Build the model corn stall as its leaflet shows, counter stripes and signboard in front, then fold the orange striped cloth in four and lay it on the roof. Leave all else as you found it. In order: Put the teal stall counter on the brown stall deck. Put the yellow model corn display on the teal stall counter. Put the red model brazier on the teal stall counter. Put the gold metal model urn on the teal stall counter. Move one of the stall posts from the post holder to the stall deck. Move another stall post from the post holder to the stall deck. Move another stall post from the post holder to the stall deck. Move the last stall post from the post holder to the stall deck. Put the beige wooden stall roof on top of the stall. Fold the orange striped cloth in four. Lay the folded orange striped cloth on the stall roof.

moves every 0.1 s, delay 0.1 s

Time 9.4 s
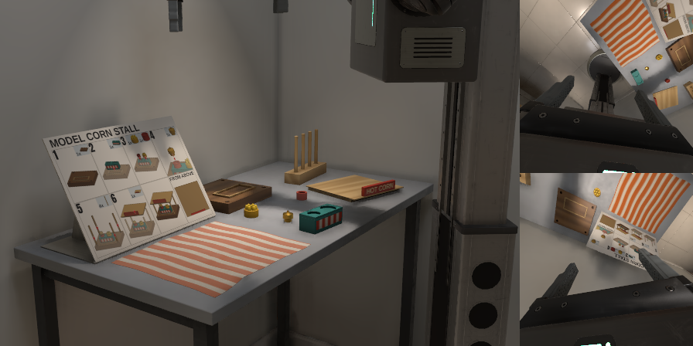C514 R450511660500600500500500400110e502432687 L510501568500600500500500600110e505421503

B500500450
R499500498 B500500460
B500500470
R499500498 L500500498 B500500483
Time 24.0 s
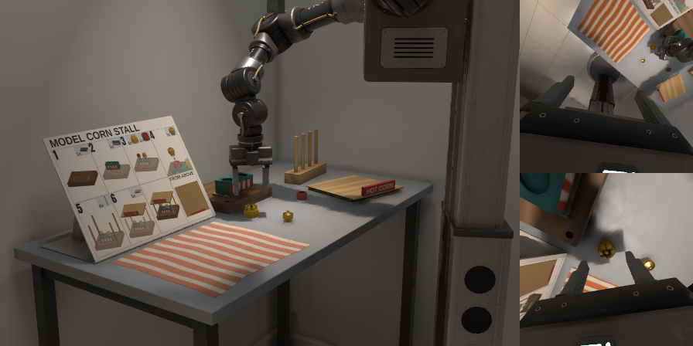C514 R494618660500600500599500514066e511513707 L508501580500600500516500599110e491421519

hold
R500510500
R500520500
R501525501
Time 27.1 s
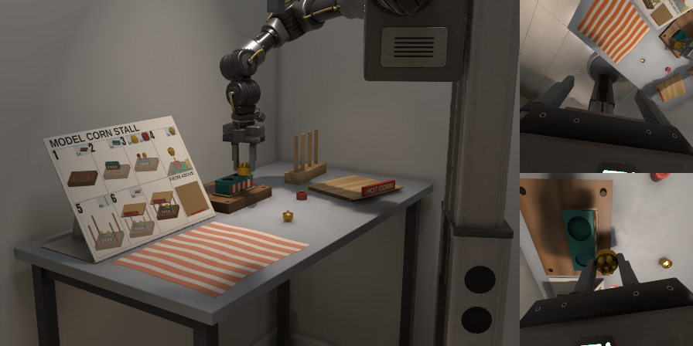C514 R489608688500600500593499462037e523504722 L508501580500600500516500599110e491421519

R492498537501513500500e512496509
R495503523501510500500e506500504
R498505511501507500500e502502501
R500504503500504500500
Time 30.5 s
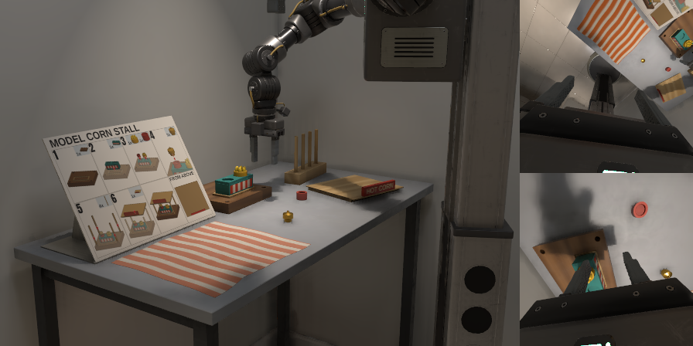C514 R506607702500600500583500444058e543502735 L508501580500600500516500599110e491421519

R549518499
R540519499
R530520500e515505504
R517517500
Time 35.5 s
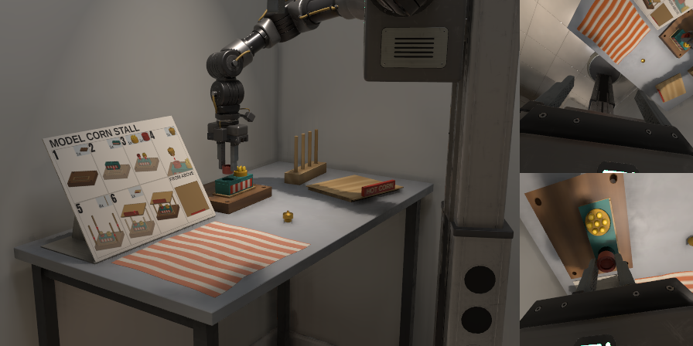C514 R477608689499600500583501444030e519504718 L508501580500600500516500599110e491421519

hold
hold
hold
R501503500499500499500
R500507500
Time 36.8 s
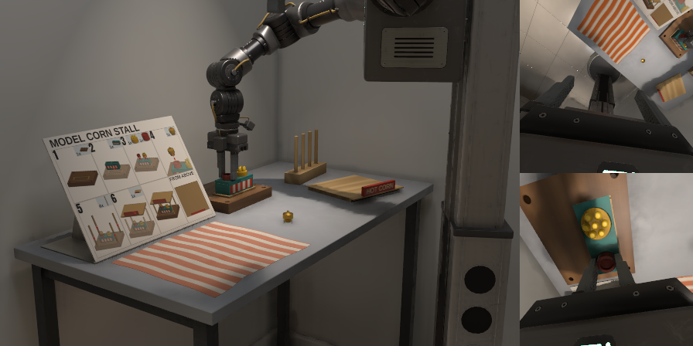C514 R477615689500600500583500444030e518509717 L508501580500600500516500599110e491421519

hold
R500500500
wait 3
R500500500500500500515
R501498500
R501487500
R503476497500500500512
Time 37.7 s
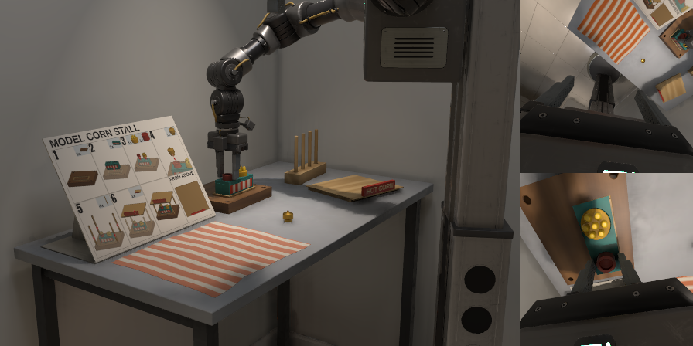C514 R477613689500600500583500444045e518508717 L508501580500600500516500599110e491421519

R515479485
R530490470
R539501461500500499500
R541507459e497511494
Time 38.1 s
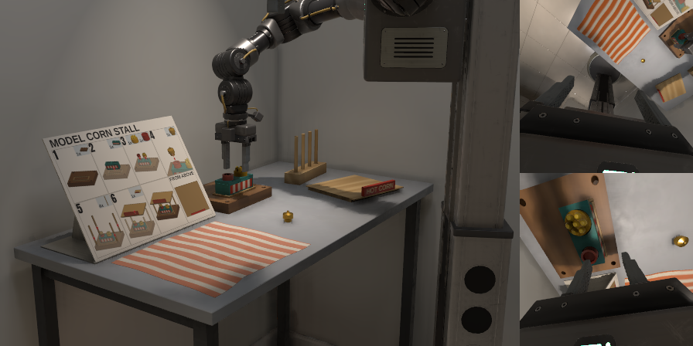C514 R485607681500600500583500444054e520505719 L508501580500600500516500599110e491421519

R540510458e494513491
R541510459e492517487
R540510459e490519484
R540510460
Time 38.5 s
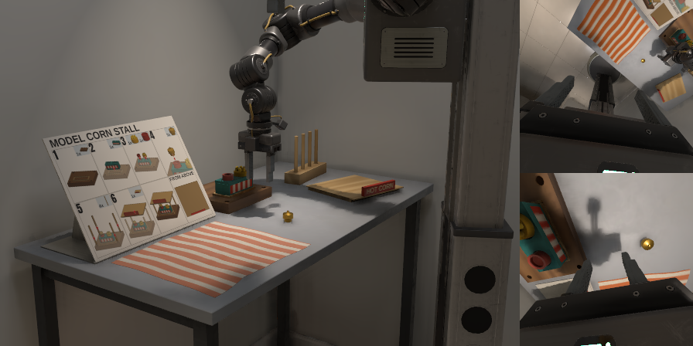C514 R502611664500600500583500444054e518511716 L508501580500600500516500599110e491421519

R536510464
R530511470
R520511480
R513510488
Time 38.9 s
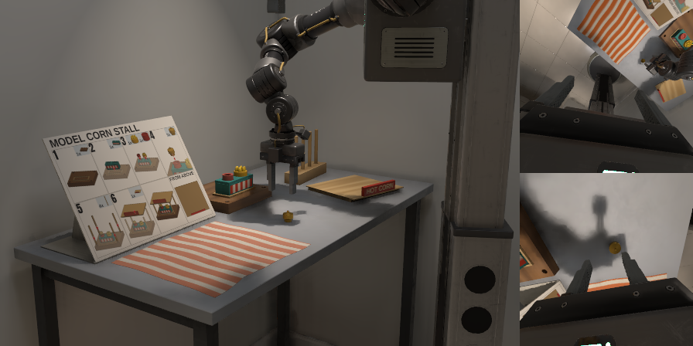C514 R516615650500600500583500444054e514520707 L508501580500600500516500599110e491421519

R506508494
R503507497
R500504500
R500502500
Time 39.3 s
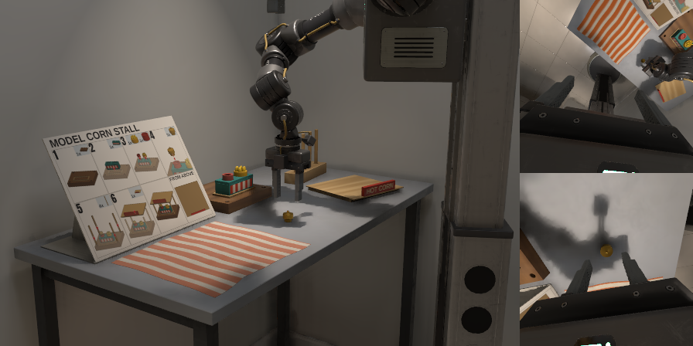C514 R518619648501600500583499444054e514524704 L508501580500600500516500599110e491421519

hold
hold
R500500500
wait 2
R501510500
R501520500
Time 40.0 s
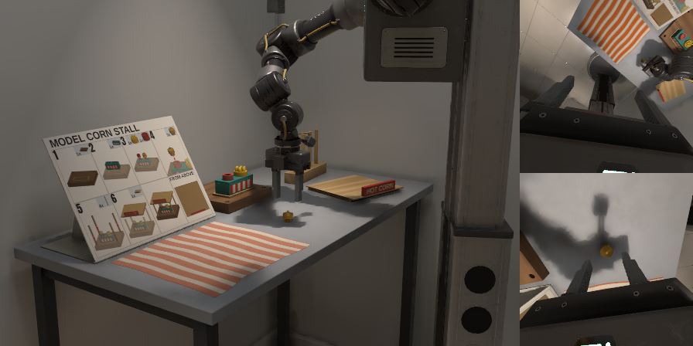C514 R518619648501600500583499444054e514524704 L508501580500600500516500599110e491421519

R501525500
R500522500
R500517500501500501500
R501512500e501505497
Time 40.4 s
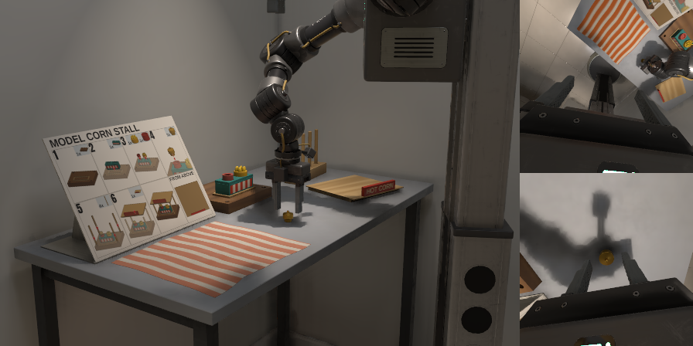C514 R518628648501600500583499444054e517530704 L508501580500600500516500599110e491421519

R501508500
R500505500
hold
hold
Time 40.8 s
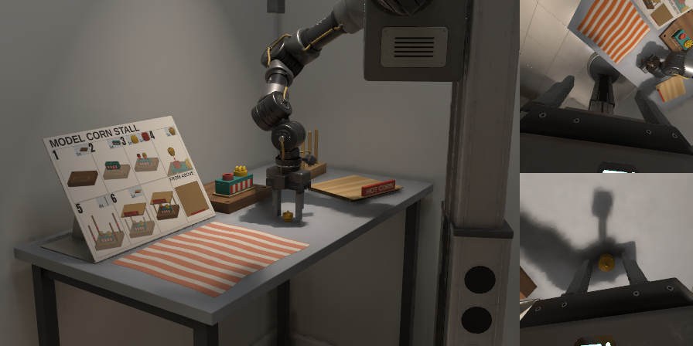C514 R519632648500600501583500444054e517532703 L508501580500600500516500599110e491421519

R500500500499500500462
hold
hold
hold
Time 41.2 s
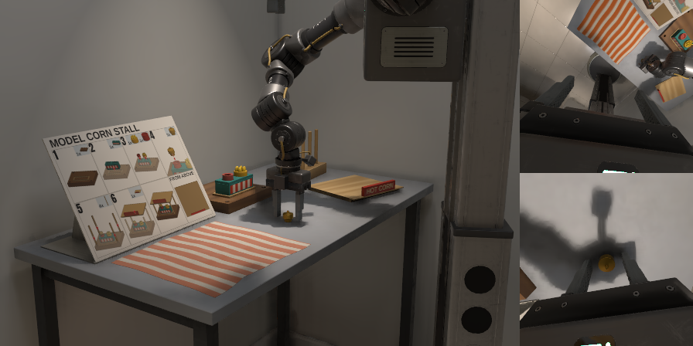C514 R518632648500600500583500444051e518532703 L508501580500600500516500599110e491421519

hold
hold
hold
hold
R496489504
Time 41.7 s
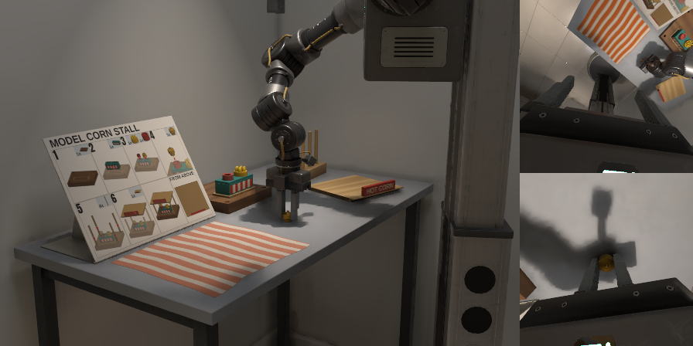C514 R518632648500600500583500444026e518532703 L508501580500600500516500599110e491421519

R490479510
R478474521
R469475531
R464475536
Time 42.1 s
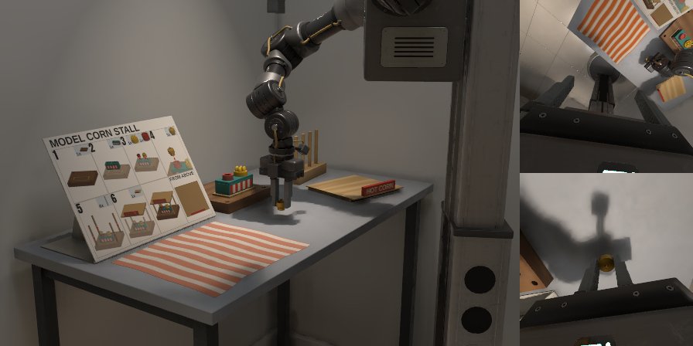C514 R510622656500600500583500444026e518523710 L508501580500600500516500599110e491421519

R463475537
R462475537e502469516
R463475537
R463475536501501500500
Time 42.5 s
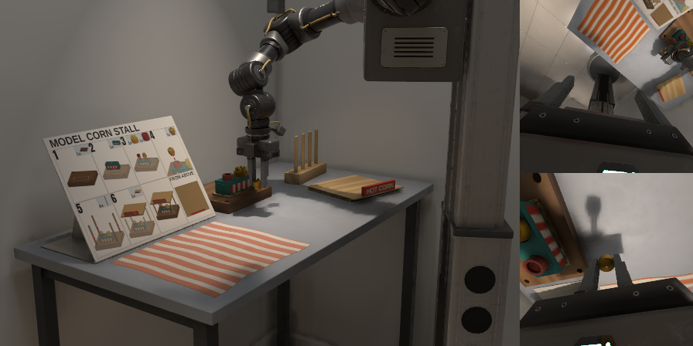C514 R497614670500600500583500444026e519513716 L508501580500600500516500599110e491421519

R463475536
R466478533
R472483529
R480491521
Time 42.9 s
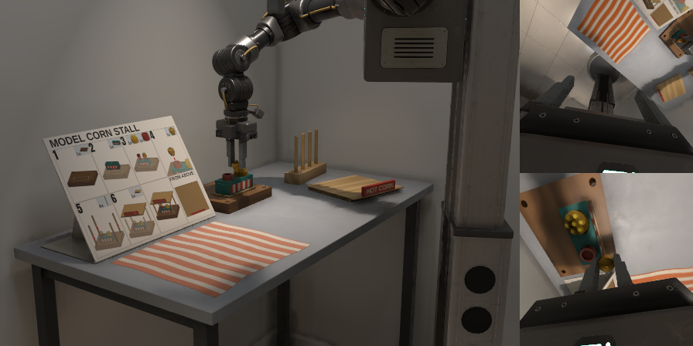C514 R483604684500600500582500443026e520504720 L508501580500600500516500599110e491421519

R486498514
R492503507
R496504503
R499504501
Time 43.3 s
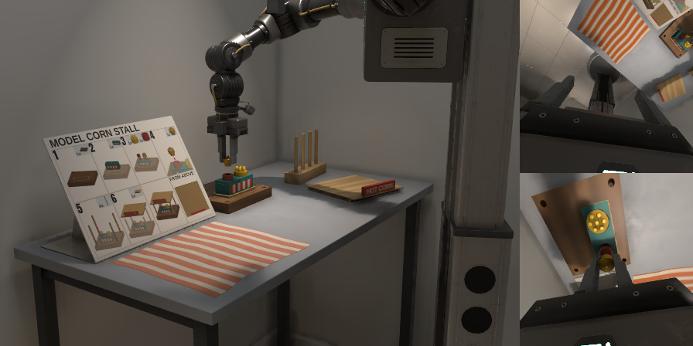C514 R477603689500600500582500443026e519502719 L508501580500600500516500599110e491421519

hold
R501501500
hold
hold
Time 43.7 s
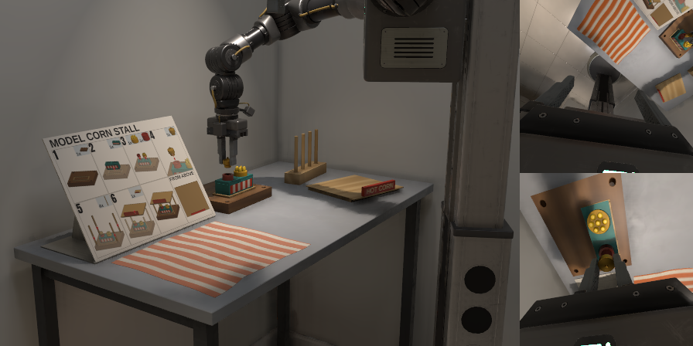C514 R477604689500600500582500443026e519503719 L508501580500600500516500599110e491421519

hold
R500504499499500500500
R500508499
R500511499
R500511500
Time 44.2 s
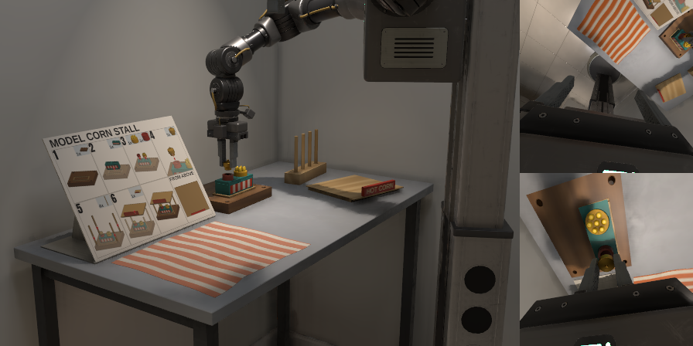C514 R477607689500600500582500443026e519504719 L508501580500600500516500599110e491421519

R501511500
R500510500
hold
R500502500
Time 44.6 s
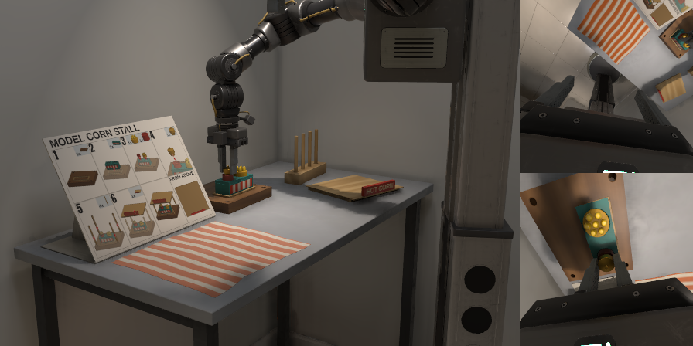C514 R477611689500600500582500443026e519507718 L508501580500600500516500599110e491421519

hold
hold
R501501500500500500516
hold
hold
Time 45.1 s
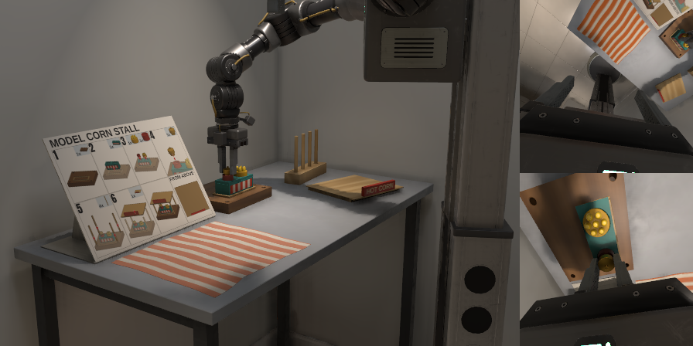C514 R477611689500600500582500443028e519507718 L508501580500600500516500599110e491421519

R500500500
hold
hold
R500493499e499492501
R500481500
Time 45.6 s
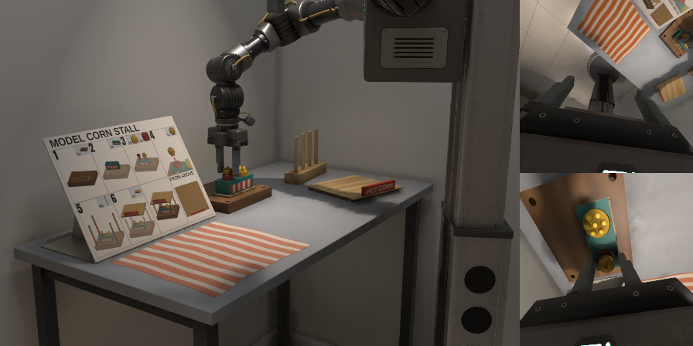C514 R478611689500600500582500443042e519507718 L508501580500600500516500599110e491421519

R506473508500500500497
R519475522
R530481534
R535487541
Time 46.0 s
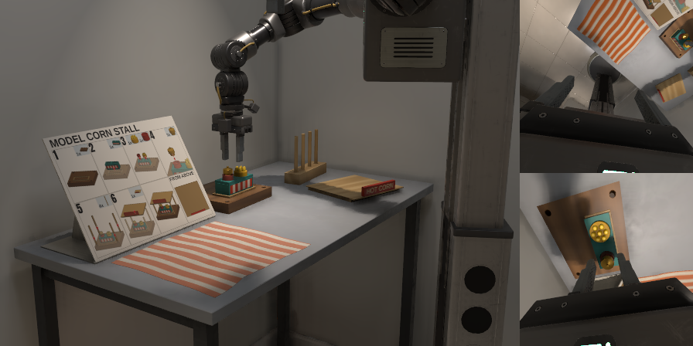C514 R482601695500600500582500443039e523501723 L508501579500600500516500599110e491421519

R536489544
R538490545
R537489544e546486522
R537489543
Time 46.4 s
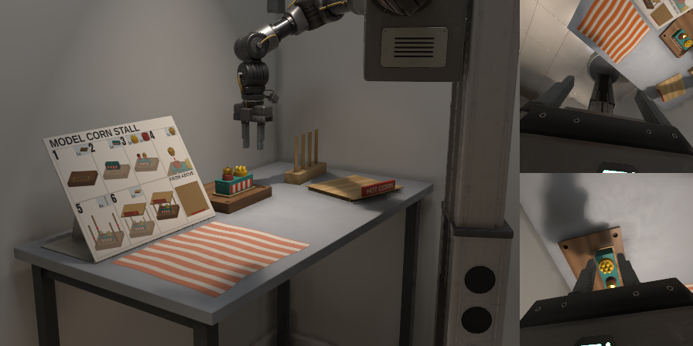C514 R497597713500600499582500443039e542497735 L508501580500600500516500599110e491421519

R536489543
R538490544
R537490544
R537490544
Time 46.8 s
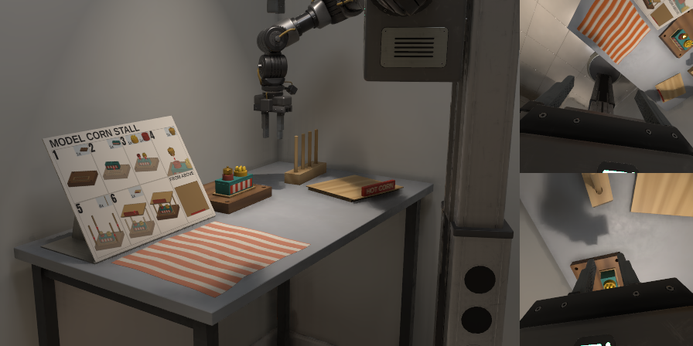C514 R512592731500600499583500444039e561492741 L508501580500600500516500599110e491421519

R535490541
R530491536
R524493529
R516495519
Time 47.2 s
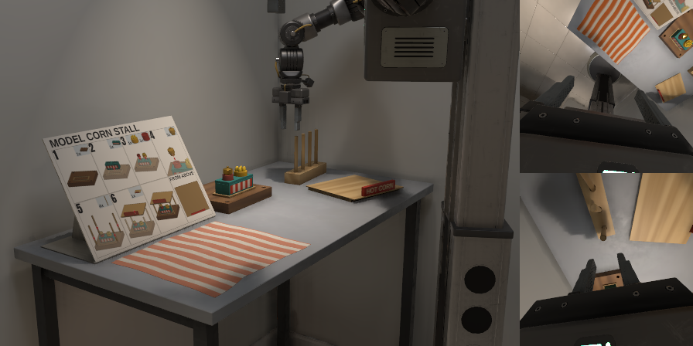C514 R526589747500600499583500443039e578490743 L508501580500600500516500599110e491421519

R510497512
R506499508
R504500504
hold
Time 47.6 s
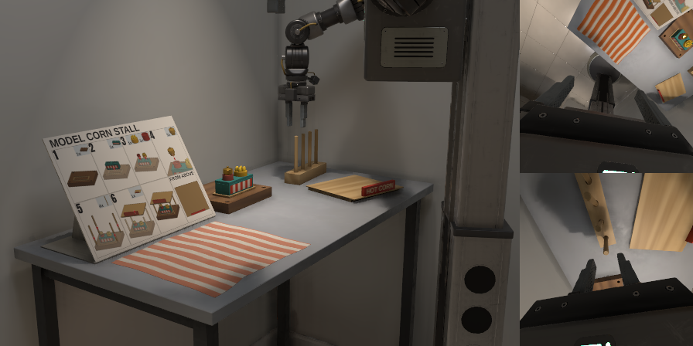C514 R530588752500600499583500443039e583490743 L508501580500600500516500599110e491421519

hold
R500500500
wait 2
R500514500
R500528500
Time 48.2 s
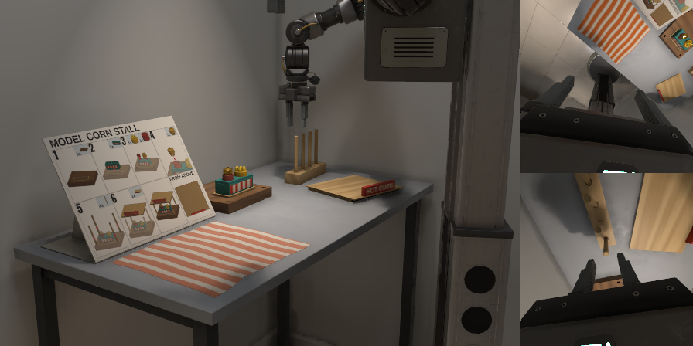C514 R530588752500600500582500443039e583490743 L508501580500600500516500599110e491421519

R500538500
R499538500501500500500
R499532500
R500521500
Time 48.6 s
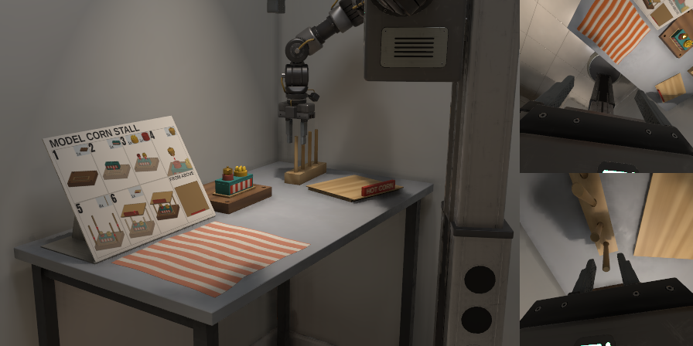C514 R530605752501600500583500443039e575495743 L508501580500600500516500599110e491421519

R500512500
R500507499
R500503500
hold
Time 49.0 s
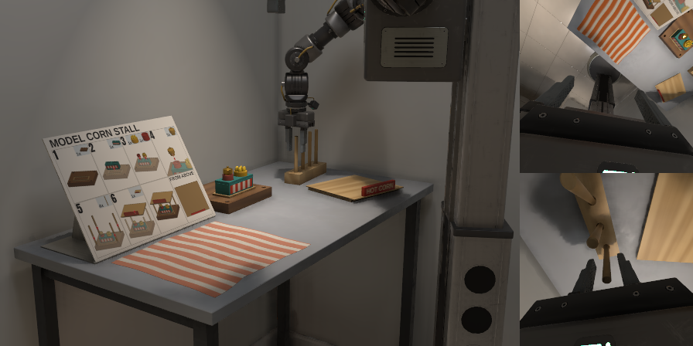C514 R530608752500600500582500443039e573496743 L508501580500600500516500599110e491421519

hold
R500499500500500500461
hold
hold
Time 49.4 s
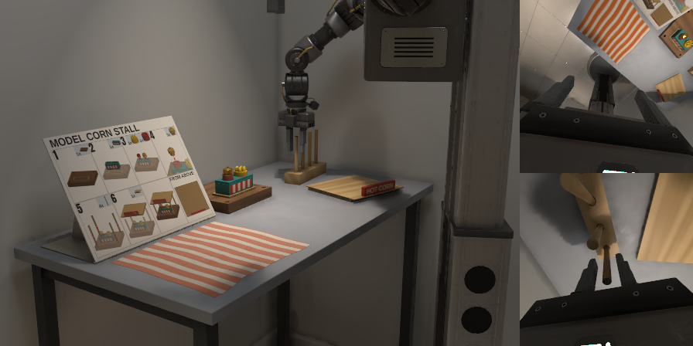C514 R530608752500600500582500443026e574496743 L508501580500600500516500599110e491421519

R500500499
hold
hold
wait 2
R500487500
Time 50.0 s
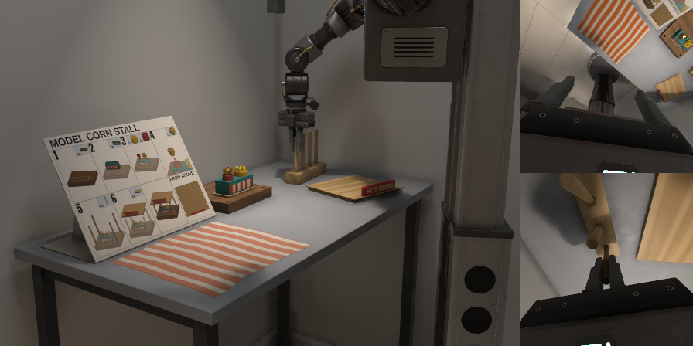C514 R530608752500600500582500443010e574496743 L508501580500600500516500599110e491421519

R499475499
R492468494
R484471487
R469481478e480494499
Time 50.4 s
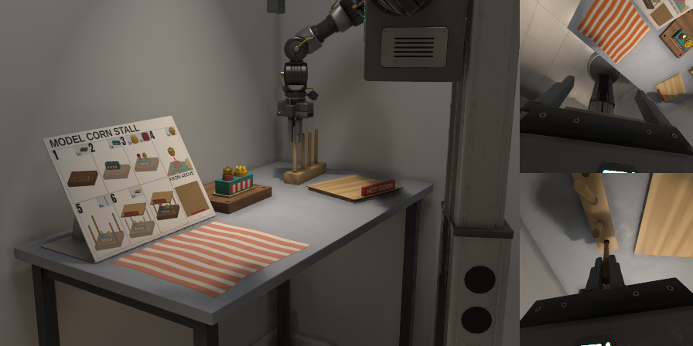C514 R528599751500600501582500443010e577493743 L509501580500600500516500599110e491421519

R457492470e461497497
R450497466
R451498466
R452497466
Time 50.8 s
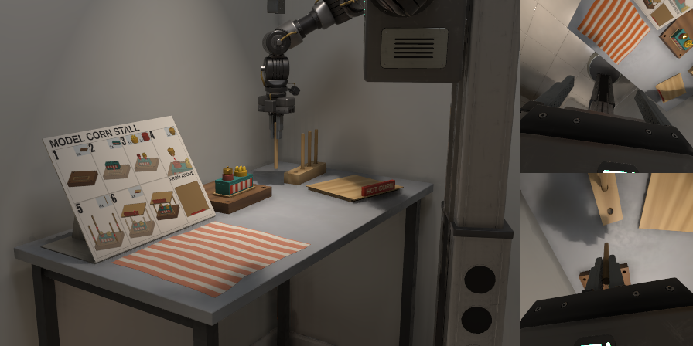C514 R511595739500600500583500443010e564492742 L508501580500600500516500599110e491421519

R454497466
R453497465
R452497465
R452497466
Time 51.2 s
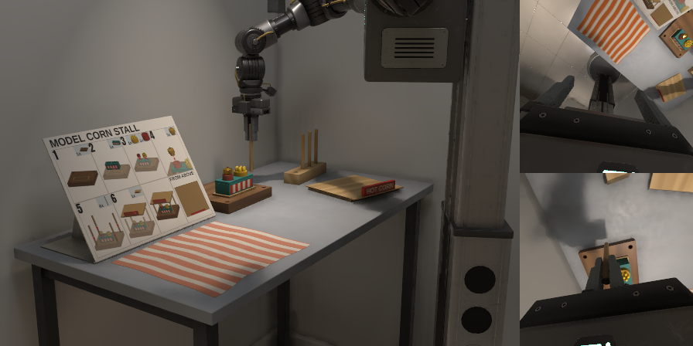C514 R492594725500600500582500443010e545494736 L509501580500600500516500599110e491421519

R451497466
R451498465e452501469
R453498465
R453497466
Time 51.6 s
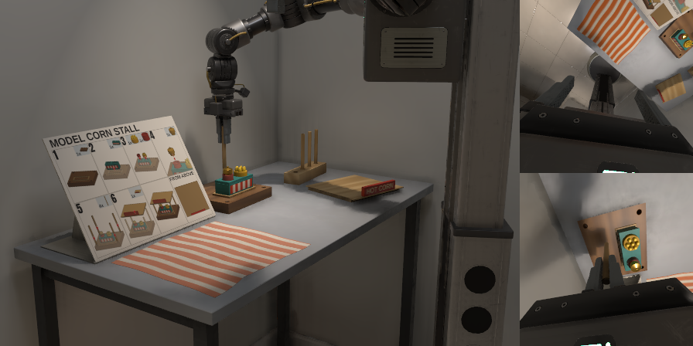C514 R469593709501600500582500443010e521495722 L508501580500600500516500599110e491421519

R453496466
R457497469
R464498475
R474499481
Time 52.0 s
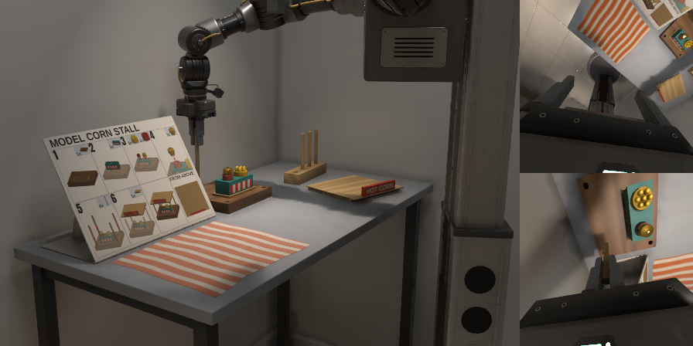C514 R453592697501600500582499443010e508496709 L508501580500600500516500599110e491421519

R482499487
R490499493
R494499496
R497500498
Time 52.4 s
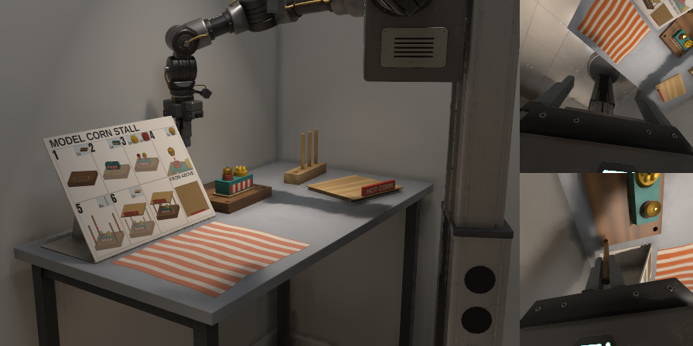C514 R446592692500600500582500443010e501497700 L508501580500600500516500599110e491421519

R499501499
R500501500
hold
hold
R500508502
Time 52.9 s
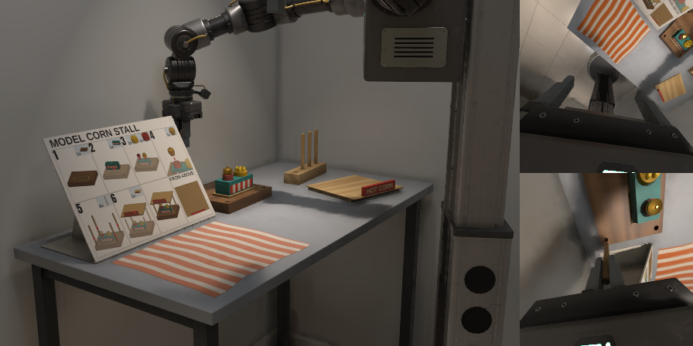C514 R446592692500600500582500443010e501497699 L508501580500600500516500599110e491421519

R500516503499500501500
R500522502
R500522501
R500520499
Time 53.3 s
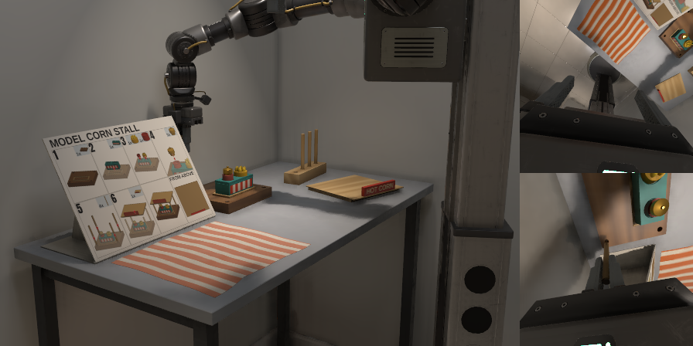C514 R446597693500600499582500443010e501501698 L508501580500600500516500599110e491421519

R500516500
R500513500
R500513500
R500513500
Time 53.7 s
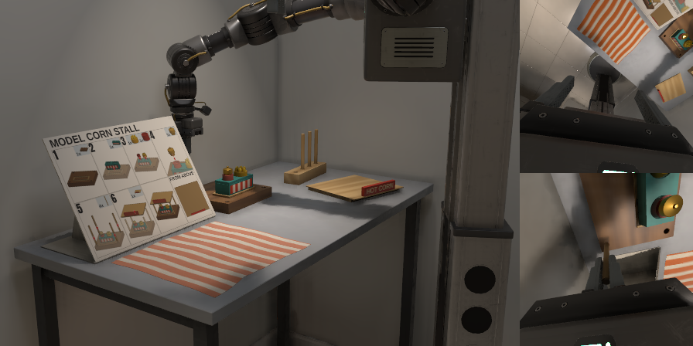C514 R446605693500600499582500443010e500506695 L508501580500600500516500599110e491421519

R500511500
R500506500
R500502500501500500500
hold
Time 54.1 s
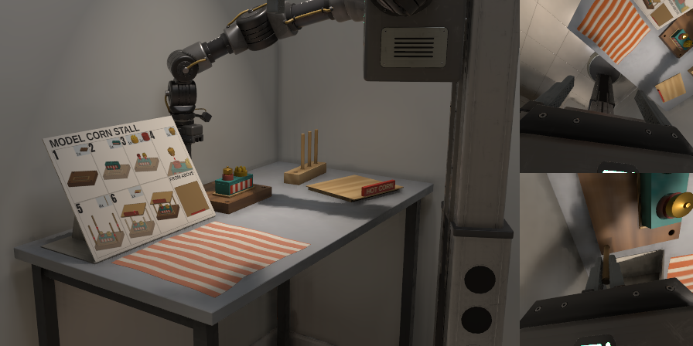C514 R446609693500600499582500443010e500509693 L508501580500600500516500599110e491421519

hold
hold
R500501501500500500515
hold
hold
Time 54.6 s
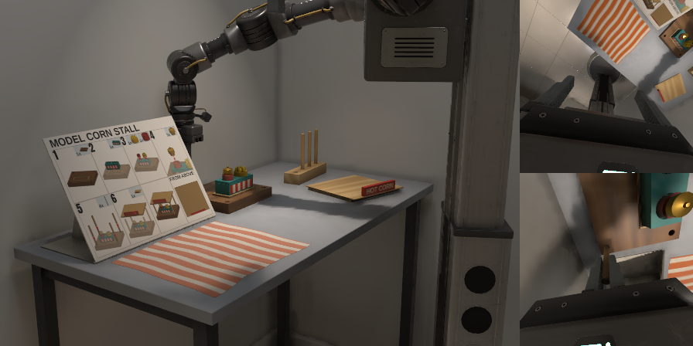C514 R446609693500600500583500444010e500509693 L508501580500600500516500599110e491421519

hold
hold
hold
R500493500
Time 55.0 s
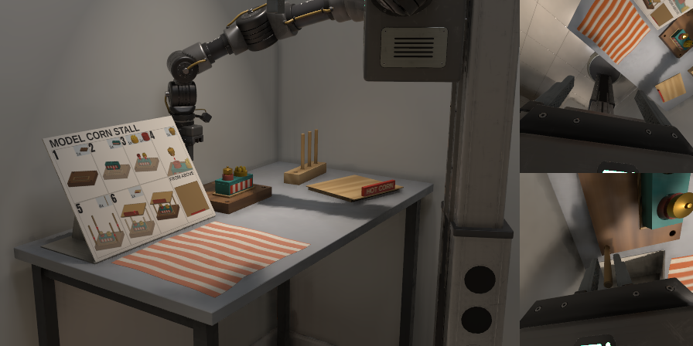C514 R446609693500600500583500444025e500509693 L508501580500600500516500599110e491421519

R500481500
R500469500
R501463500e502470515
R505460503500500500514e506469519
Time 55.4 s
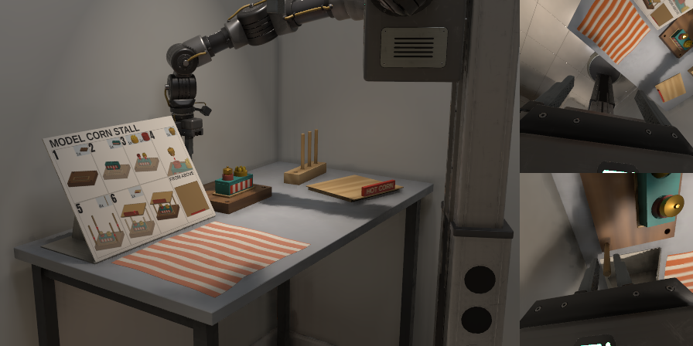C514 R445602693499600500583501443025e500505696 L508501580500600500516500599110e491421519

R513459510
R524467519
R537482528499500499500
R545494534
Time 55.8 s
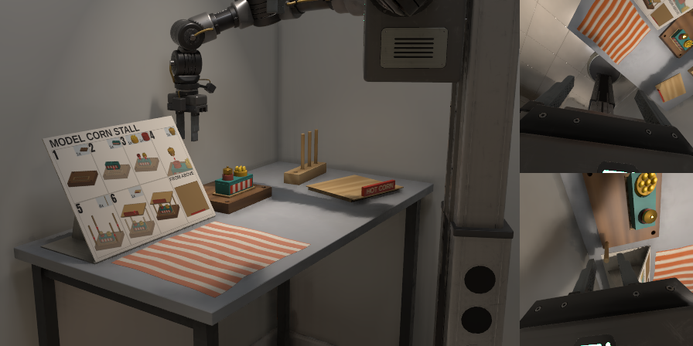C514 R450586697499600500583501444039e506493707 L508501580500600500516500599110e491421519

R547499537
R546501536
R546501535
R547502535e543496530
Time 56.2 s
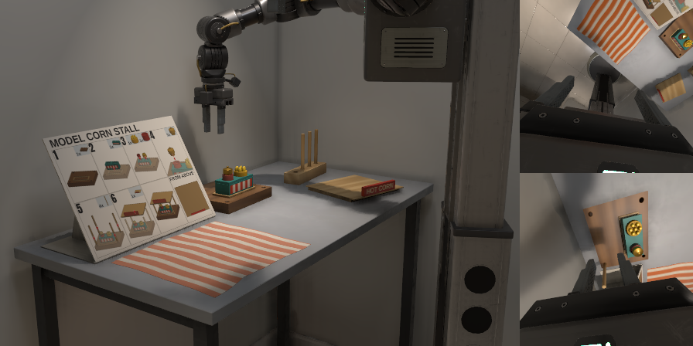C514 R471585713499600499583500443039e528491727 L508501580500600500516500599110e491421519

R547502535
R546502535
R546501536
R546501536
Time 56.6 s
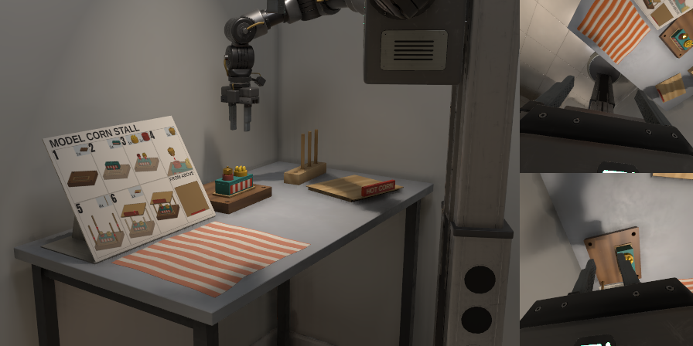C514 R488586726500600499583500444039e542490735 L508501580500600500516500599110e492422519

R547501536
R547502535
R546502535e542497509
R546502535
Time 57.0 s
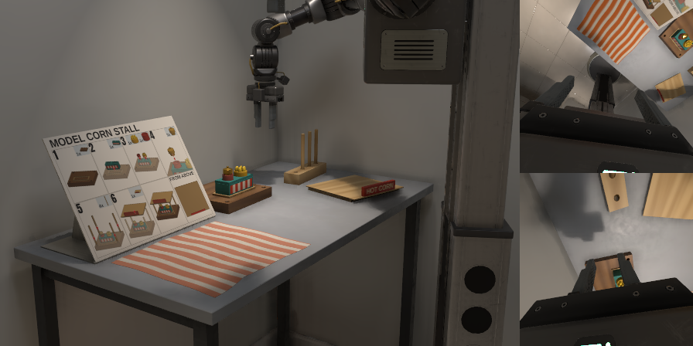C514 R507587741500600499583500444039e562490742 L508501580500600500516500599110e492422519

R546501536
R544502534
R539501530
R530501522
